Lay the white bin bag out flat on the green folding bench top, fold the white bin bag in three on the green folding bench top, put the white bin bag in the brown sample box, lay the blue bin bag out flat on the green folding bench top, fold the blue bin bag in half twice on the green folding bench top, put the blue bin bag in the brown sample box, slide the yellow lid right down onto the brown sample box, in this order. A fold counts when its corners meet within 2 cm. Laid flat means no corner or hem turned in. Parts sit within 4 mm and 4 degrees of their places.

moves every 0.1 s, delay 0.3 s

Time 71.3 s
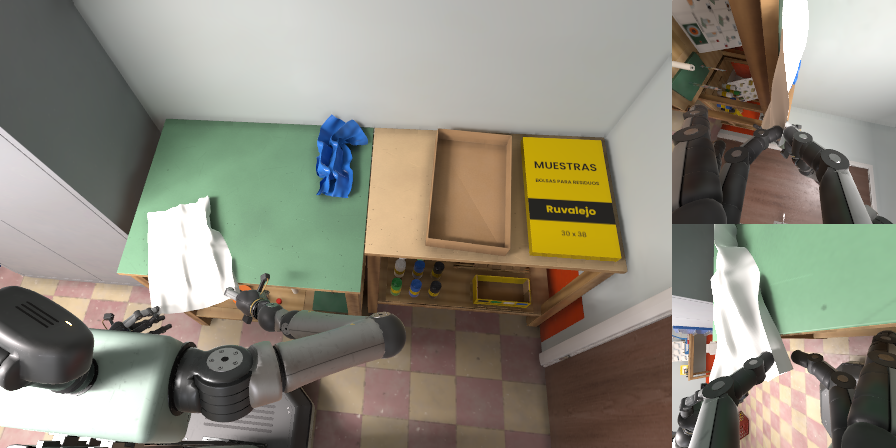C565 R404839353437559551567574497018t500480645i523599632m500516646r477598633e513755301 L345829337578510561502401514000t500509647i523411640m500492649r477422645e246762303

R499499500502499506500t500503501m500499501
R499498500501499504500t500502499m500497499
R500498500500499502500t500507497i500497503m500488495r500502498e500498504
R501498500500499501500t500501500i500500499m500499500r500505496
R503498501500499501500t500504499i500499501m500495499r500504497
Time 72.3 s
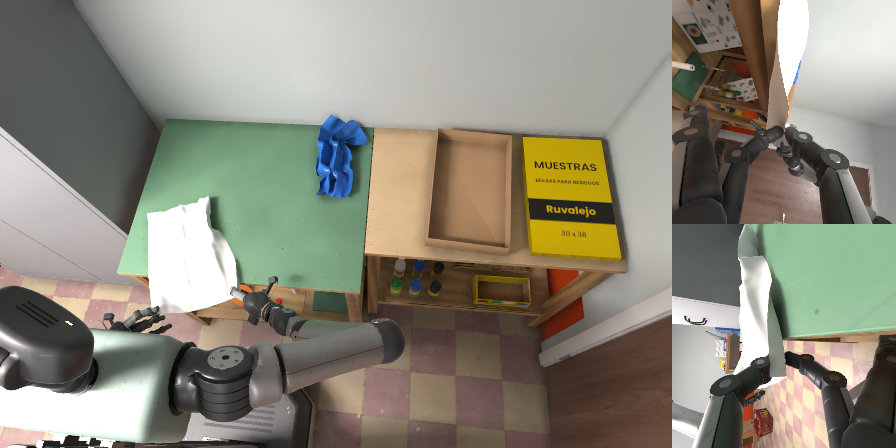C565 R405838354426541553550586503000t500488644i523599632m500506645r477599632e513758298 L345829338578510561502401514000t500509647i523411640m500492649r477422645e246762303

R508499501
R507499501
R505500500
R503500500
hold
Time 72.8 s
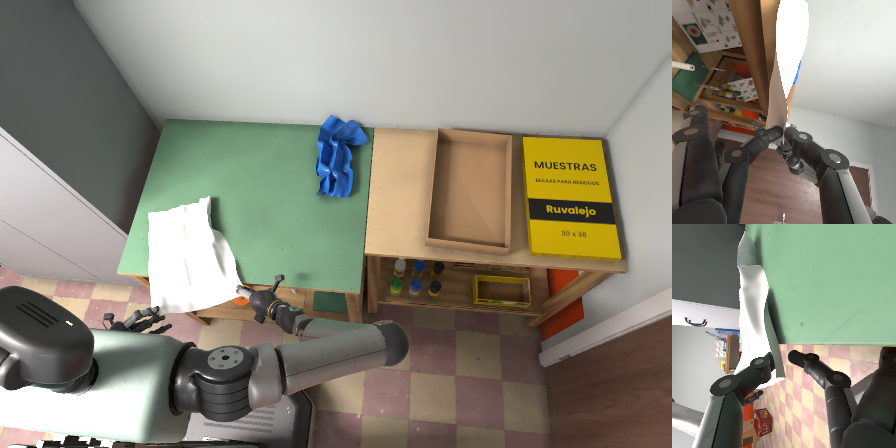C565 R410838356426541553550586503008t500487645i523602629m500512647r477602629e514756297 L345829337578510561502401514000t500509647i523411640m500492649r477422645e246762303

hold
R500499499
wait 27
Rm500498499
Rt500504500m500495499
Rm500494500
Rt500505500
Rt500505500m500495500
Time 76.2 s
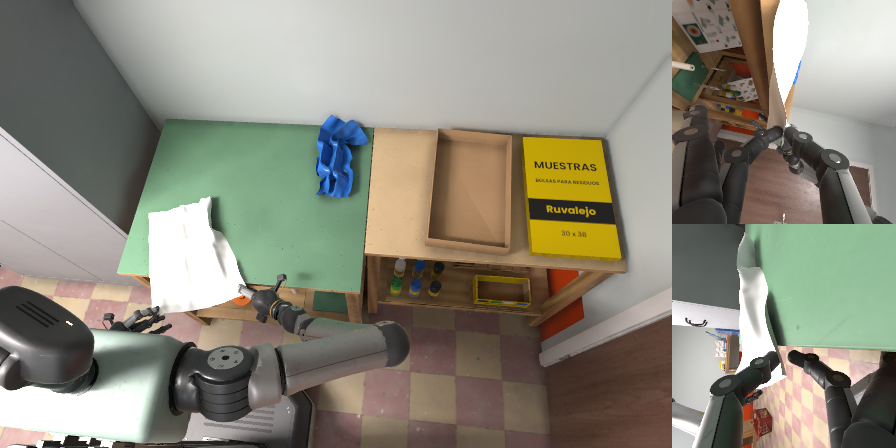C565 R411838356426541553550586503007t500487645i523602629m500511647r477602629e515755296 L345829337578510561502401514000t500509647i523411640m500492649r477422645e246762303

Rt500505500m500494500
R499499499t500506499m500493499
Rt500507499
R498499499t500506498i500499501m500491496r500500501
Rt500510495i500497503m500484492r500495504
